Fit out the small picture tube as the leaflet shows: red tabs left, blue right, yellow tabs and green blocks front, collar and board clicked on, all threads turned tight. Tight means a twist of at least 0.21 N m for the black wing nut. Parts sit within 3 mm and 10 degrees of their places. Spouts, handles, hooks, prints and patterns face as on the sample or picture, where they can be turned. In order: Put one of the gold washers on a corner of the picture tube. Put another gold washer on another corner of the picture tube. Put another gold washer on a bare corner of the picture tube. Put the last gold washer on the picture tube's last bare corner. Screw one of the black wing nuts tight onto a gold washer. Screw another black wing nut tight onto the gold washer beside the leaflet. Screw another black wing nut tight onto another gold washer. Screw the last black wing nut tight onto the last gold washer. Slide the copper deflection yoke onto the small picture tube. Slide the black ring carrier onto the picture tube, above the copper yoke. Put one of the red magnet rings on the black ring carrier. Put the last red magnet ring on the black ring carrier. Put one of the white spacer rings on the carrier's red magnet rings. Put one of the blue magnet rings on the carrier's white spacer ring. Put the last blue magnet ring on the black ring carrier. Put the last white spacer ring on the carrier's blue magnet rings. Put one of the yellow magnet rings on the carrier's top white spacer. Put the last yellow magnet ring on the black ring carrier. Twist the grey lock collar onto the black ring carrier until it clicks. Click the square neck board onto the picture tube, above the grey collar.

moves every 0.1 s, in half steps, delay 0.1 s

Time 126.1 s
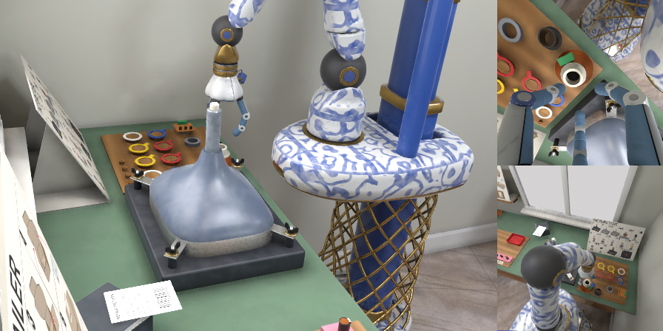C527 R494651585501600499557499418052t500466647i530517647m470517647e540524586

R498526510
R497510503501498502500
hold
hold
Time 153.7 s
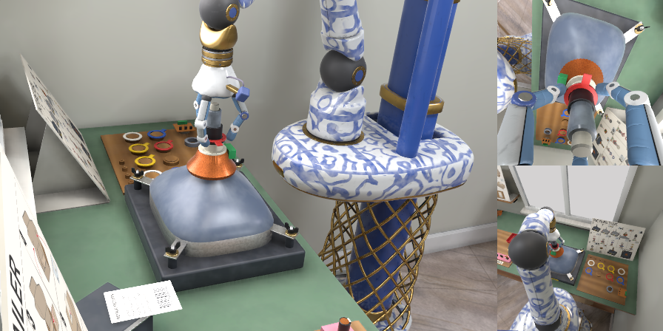C527 R492620516500600500401500488054t500466647i531518646m470517647e543525568

R500458500500498500500i502501500
R498432501500490500500
R498412504500480500500
R496400511500470500500
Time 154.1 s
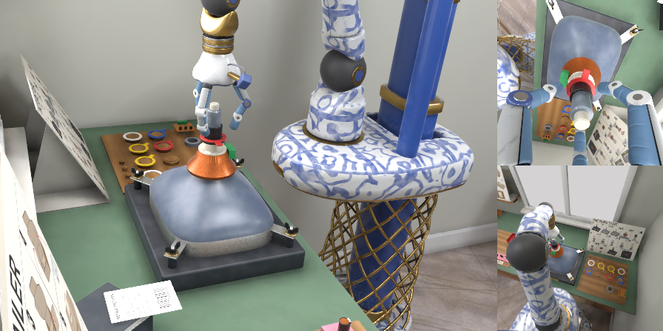C527 R492609516500600500401500483061t500461647i533520646m467519647e546523571

R491404520500466500500
R487426531500462500500
R483458542500462500500
R474494560500462500500
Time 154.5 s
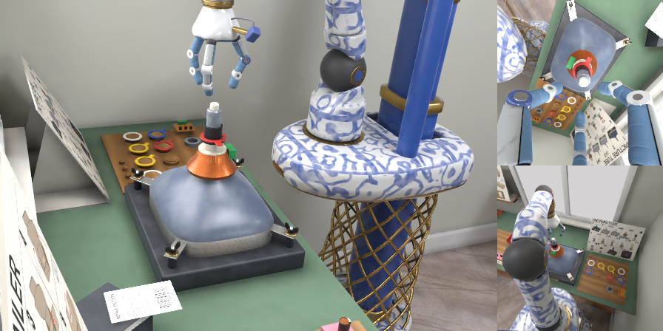C527 R490591521500600500409499459061t500461647i533520646m467519647e549522576

R468522575502462499500
R467546583502462499500
R467560583500462500500
R467570583501462502500
